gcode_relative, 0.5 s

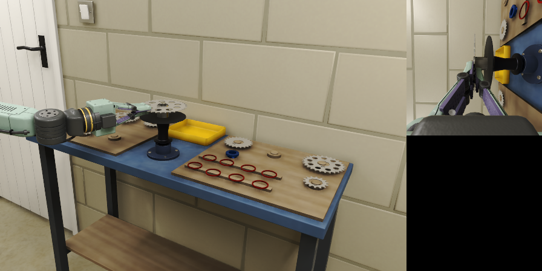R 797 -103 153, 93 -37 2, 2 -1 -100, 1. Base. Camera 83 -711 424, 81 47 -35, 51 -86 3

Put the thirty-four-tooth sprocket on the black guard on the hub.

G91 G1 X-0.2 Y-0.1 Z-11.6 A0.1 B0.2 C-0.5 S11.3
